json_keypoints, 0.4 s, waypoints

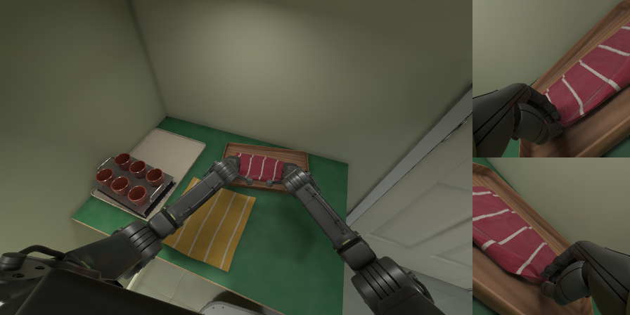R 610 -49 24, 16 1 -99, 98 7 16, 5, tips 12 31 103, 20 46 107, 5 50 104, -8 35 49, -18 34 45. L 594 141 22, 15 1 -99, -98 -8 -15, 2, tips 14 -33 104, 20 -49 105, 6 -47 105, -9 -35 50, -18 -34 45. Base. Head 14 50. Camera 129 20 684, 62 16 -77, 25 -97 0
{"right": {"points": [591.0, -50.3, 142.6, 597.5, -49.9, 22.2, 621.9, -48.0, 26.0], "thumb": [11.7, 30.8, 103.2], "index": [20.4, 46.1, 106.7], "middle": [5.4, 50.2, 104.2], "ring": [-8.4, 34.9, 49.2], "little": [-18.2, 34.4, 44.8]}, "left": {"points": [575.2, 139.8, 140.5, 582.6, 140.1, 20.2, 604.7, 141.9, 23.6], "thumb": [14.1, -33.0, 103.6], "index": [19.8, -49.3, 105.3], "middle": [6.2, -46.7, 104.7], "ring": [-8.8, -35.3, 50.0], "little": [-17.7, -33.6, 45.4]}, "base": [0.0, 0.0, 0.000], "head": [0.251, 0.869]}

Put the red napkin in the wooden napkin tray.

{"right": {"points": [590.9, -50.2, 142.3, 582.6, -50.9, 19.5, 636.8, -46.8, 28.1], "thumb": [12.7, 14.8, 104.2], "index": [19.5, 63.2, 105.3], "middle": [4.8, 63.6, 105.6], "ring": [-8.4, 34.6, 54.6], "little": [-17.3, 33.0, 49.2]}, "left": {"points": [575.3, 139.7, 139.6, 567.4, 139.0, 16.8, 621.5, 143.3, 25.5], "thumb": [13.0, -14.8, 104.3], "index": [19.8, -63.3, 105.4], "middle": [5.6, -63.1, 105.2], "ring": [-8.8, -33.9, 55.1], "little": [-18.3, -33.3, 48.6]}, "base": [0.1, -0.2, 0.001]}
